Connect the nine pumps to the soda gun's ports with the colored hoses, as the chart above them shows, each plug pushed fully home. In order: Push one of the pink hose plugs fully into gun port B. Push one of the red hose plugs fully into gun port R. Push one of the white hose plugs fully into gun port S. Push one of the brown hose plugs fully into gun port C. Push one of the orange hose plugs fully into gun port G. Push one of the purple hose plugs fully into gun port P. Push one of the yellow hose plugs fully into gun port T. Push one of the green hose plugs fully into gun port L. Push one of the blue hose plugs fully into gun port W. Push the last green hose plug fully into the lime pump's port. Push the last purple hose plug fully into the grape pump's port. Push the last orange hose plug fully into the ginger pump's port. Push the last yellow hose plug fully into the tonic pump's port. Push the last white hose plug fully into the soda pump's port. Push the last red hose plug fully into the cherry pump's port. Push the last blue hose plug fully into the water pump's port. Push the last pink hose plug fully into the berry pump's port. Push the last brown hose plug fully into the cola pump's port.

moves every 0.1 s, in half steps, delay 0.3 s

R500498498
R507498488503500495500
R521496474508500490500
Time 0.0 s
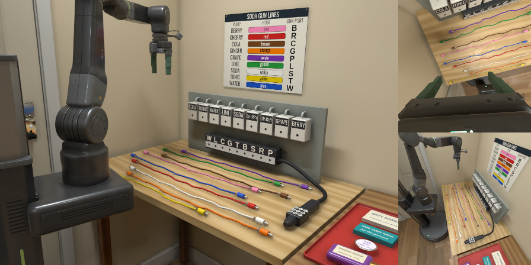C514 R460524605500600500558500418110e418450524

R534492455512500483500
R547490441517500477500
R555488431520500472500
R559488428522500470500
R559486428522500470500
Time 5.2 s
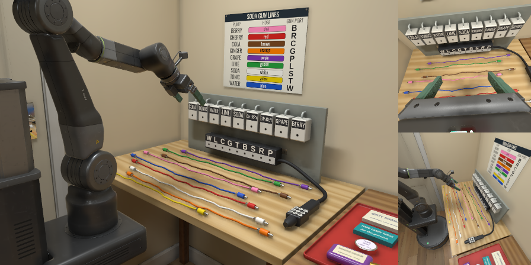C514 R494548554549571550571500430110e408482457

R500540502e500540502
R500540500e500540500
R500540500e500540500
R502540500e500540500
R502538500e500542500
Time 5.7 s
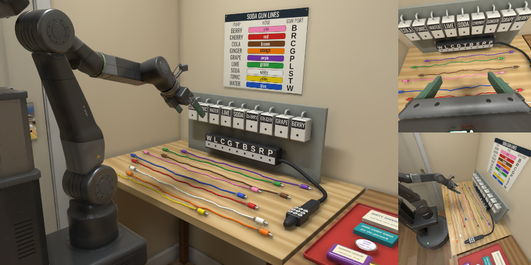C514 R494559554549571550571500430110e408493457

R500532500e499542496
R500522500e499536496
R500510500e500520498
hold
hold
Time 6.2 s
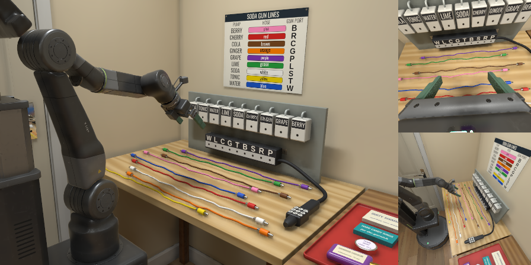C514 R494569554549571550571500430110e407503457

hold
hold
R502504500500502500496
R512510497499508502500
R523518492497516503488
R535528490495526505500
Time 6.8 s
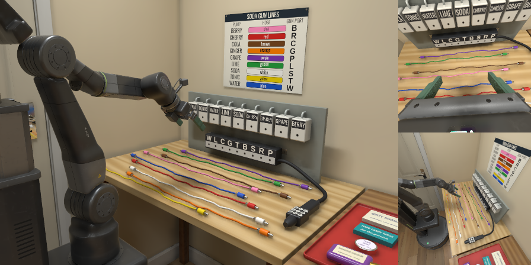C514 R494569554549571550571500430110e407504457

R542534486495532505481
R545536483495534505500
R545536483496534507493
R543536483496536507500
R543534483496536507492
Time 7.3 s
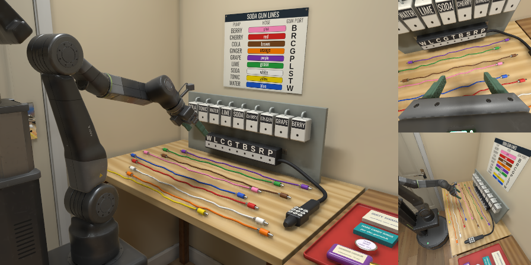C514 R502576551556575537555500417091e412502466

R543534483496534509500
R543536483498534509493
R541536484498534507500
R541534484498536509492
R541534484500536508500
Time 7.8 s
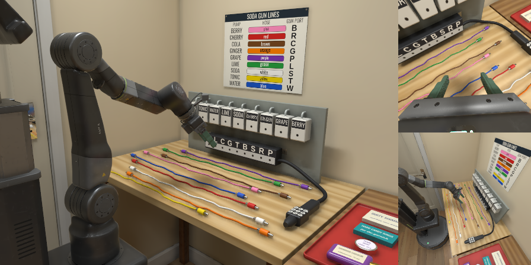C514 R514586546558580515525500403069e422501481

R539534484500534508493
R539534484500534508500
R539536484500534508493
R539536484500534508500
R537534485502534508492
